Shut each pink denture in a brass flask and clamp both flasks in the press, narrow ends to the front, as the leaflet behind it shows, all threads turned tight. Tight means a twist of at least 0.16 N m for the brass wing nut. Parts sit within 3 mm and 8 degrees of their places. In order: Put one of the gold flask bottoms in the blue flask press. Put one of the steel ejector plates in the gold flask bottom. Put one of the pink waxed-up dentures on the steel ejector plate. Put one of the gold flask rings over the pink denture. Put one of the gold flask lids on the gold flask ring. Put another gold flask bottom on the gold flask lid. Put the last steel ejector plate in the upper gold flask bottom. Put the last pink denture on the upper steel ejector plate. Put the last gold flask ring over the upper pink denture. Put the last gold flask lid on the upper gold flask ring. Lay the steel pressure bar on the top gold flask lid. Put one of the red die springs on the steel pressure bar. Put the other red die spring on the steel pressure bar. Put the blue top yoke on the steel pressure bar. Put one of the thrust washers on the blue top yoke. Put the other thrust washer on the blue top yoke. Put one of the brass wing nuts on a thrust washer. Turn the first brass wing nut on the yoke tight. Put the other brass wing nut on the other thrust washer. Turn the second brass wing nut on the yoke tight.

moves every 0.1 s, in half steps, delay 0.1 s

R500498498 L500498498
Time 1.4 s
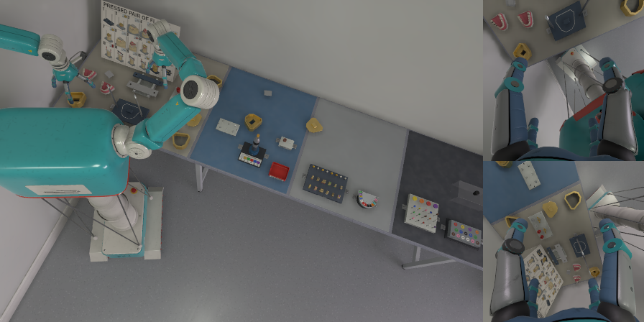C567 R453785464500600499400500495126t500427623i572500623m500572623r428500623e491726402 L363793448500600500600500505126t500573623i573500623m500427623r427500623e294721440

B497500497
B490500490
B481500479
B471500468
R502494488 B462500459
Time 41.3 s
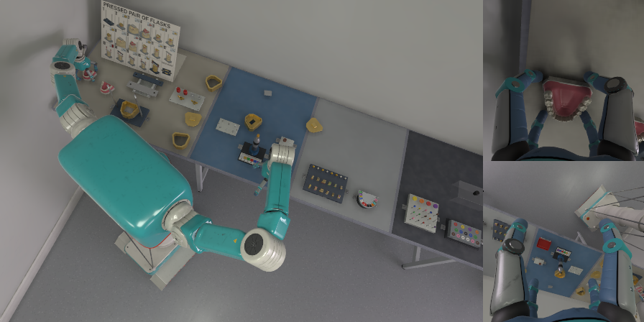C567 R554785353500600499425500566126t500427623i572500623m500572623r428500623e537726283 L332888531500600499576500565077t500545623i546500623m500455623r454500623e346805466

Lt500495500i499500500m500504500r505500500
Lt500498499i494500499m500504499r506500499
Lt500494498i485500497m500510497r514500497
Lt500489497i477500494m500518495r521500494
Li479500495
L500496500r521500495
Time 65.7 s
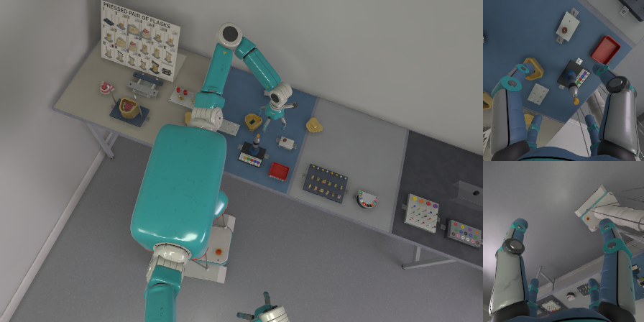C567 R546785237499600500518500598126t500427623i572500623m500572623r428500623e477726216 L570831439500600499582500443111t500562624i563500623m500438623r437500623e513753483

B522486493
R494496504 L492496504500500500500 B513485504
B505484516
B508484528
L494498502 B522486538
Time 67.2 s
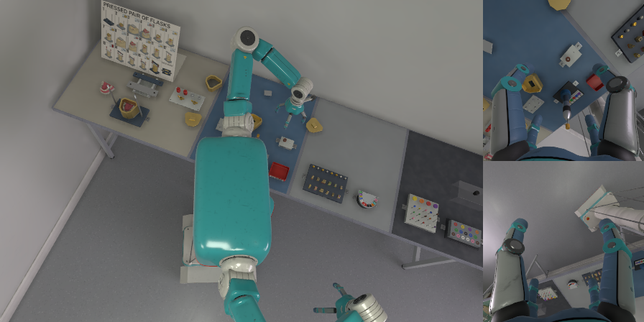C567 R605785245499600500498500600126t500427623i572500623m500572623r428500623e543726210 L587830448500600499592500461111t500562624i563500623m500438623r437500623e527752479

hold
hold
hold
hold
hold
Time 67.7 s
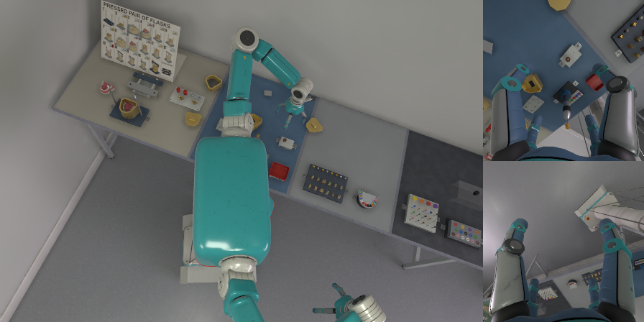C567 R605785245499600500498500600126t500427623i572500623m500572623r428500623e542726210 L588830448500600499592500461111t500562624i563500623m500438623r437500623e528752479

hold
L520518508500498500500
L540538518500496500500
L562560528500490500500
L580576537500484500500
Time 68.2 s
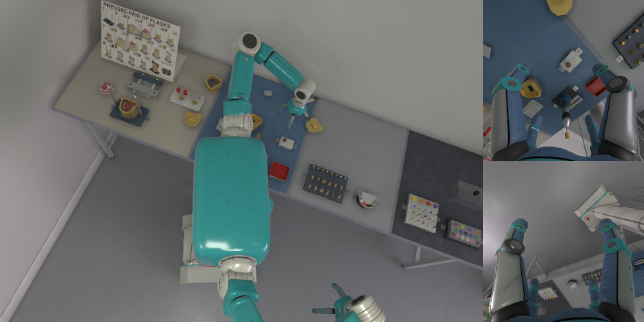C567 R605785245499600500498500600126t500427623i572500623m500572623r428500623e542726210 L594836450500600499593500463111t500562624i563500623m500438623r437500623e531759481

L590586539500476500500
L592588539502470500500
L592590539502470500500
L590586539500472500500
L584578537500478498500
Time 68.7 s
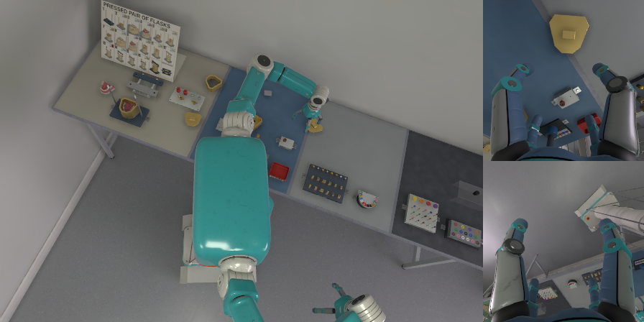C567 R605785245499600500498500600126t500427623i572500623m500572623r428500623e542726210 L618860461499600499599501486111t500562624i563500623m500438623r437500623e548789479

L574568533502486498500
L554550524502492498500
L536532516502496498500
L518514510502498498500
hold
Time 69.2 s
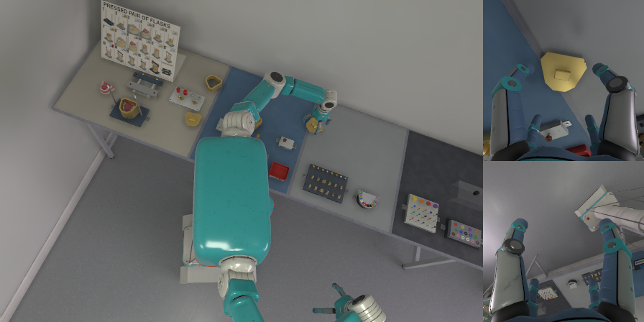C567 R605785245499600500498500600126t500427623i572500623m500572623r428500623e542726210 L633875468499600499600501497111t500562624i563500623m500438623r437500623e564803469

hold
hold
hold
hold
L508508512
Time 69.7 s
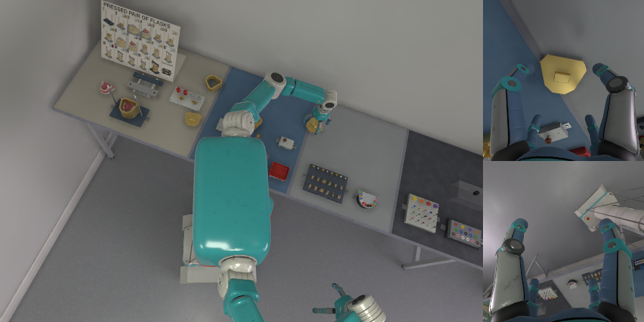C567 R605785245499600500498500600126t500427623i572500623m500572623r428500623e542726210 L633875468499600500600501497111t500562624i563500623m500438623r437500623e564803469

L514520522
L512532518
L506538512
L502538506
L500534500
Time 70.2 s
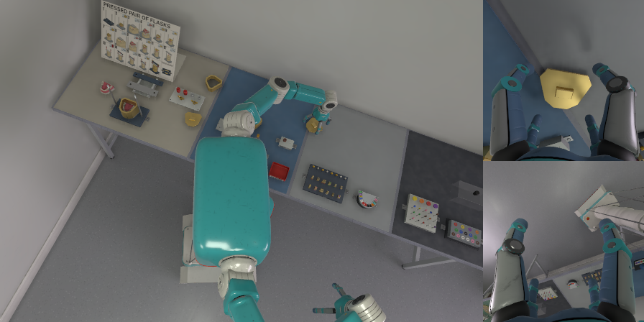C567 R605785245499600500498500600126t500427623i572500623m500572623r428500623e542726210 L636883472499600499600501497111t500562624i563500623m500438623r437500623e568806465

L498524498
L498516500
L498508500
hold
hold
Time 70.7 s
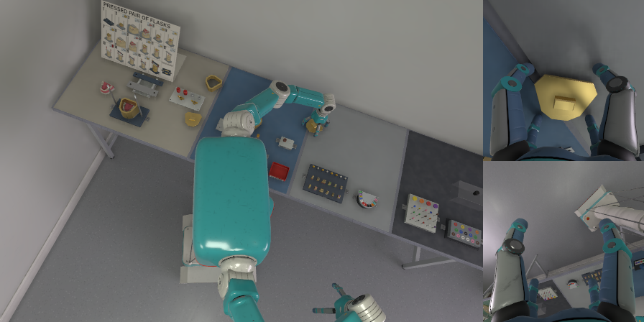C567 R605785245499600500498500600126t500427623i572500623m500572623r428500623e542726210 L636889472499600499600501497111t500562624i563500623m500438623r437500623e570810462

hold
Lt500492500i492500500m500508500r508500500
Lt500489500i489500500m500512500r511500500
Lt500490500i489500500m500512500r511500500
Lt500494500i489500500m500512500r511500500
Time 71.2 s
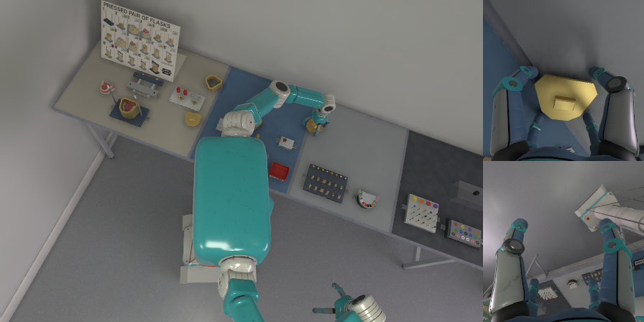C567 R605785245499600500498500600126t500427623i572500623m500572623r428500623e542726210 L636889472499600499600501497095t500554624i556500623m500446623r445500623e570810462

Lt500496500i489500500m500511500r512500500
Lt500496500i489500500m500505500r505500500
Lt500494500i501500500m500499500r499500500
Lt500493500
Lt500498499i490500499m500511499r511500499
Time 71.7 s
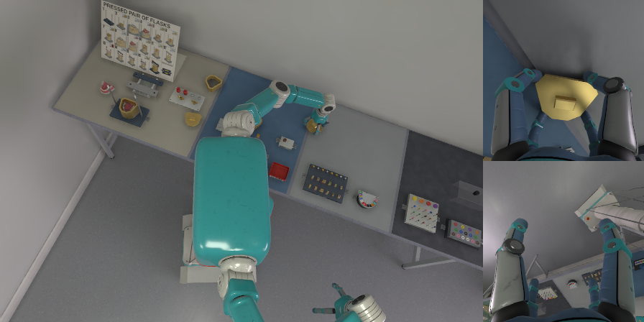C567 R605785245499600500498500600126t500427623i572500623m500572623r428500623e542726210 L636888472500600500600500497082t500547624i550500623m500451623r450500623e570810462

Lt500490498i474500496m500527495r526500496
Lt500481496i462500491m500539489r537500491
hold
L500492500r537500491
L498482500r538500490
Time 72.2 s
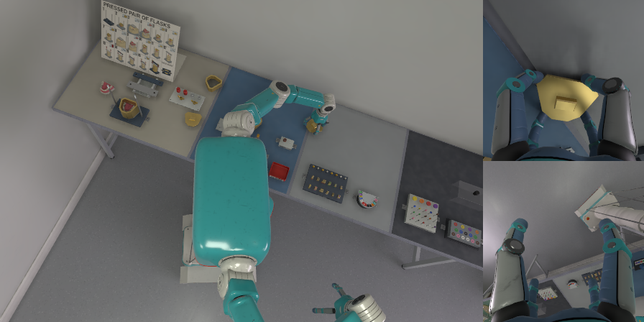C567 R605785245499600500498500600126t500427623i572500623m500572623r428500623e542726210 L636889472499600500600501497076t500543623i547500623m500454623r451500623e570810462

L498462502i466499491r537499491
L496438504i466499491r537499491
L490410512
L480390522
L468382536i466499491r537499491
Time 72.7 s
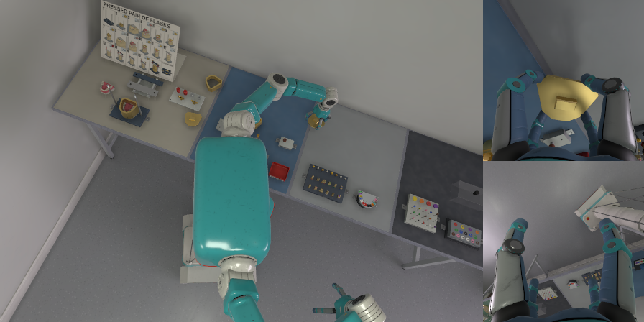C567 R605785245499600500498500600126t500427623i572500623m500572623r428500623e542726210 L635874474500600500600500497075t500543623i546500623m500454623r451500623e566804467

L456384548i466499491r537499491
L450392554i466498491r537499491
L446394558i466498491r537498491
L450400554i466498491r537498491
L454412548i466498491m499537489r537498491
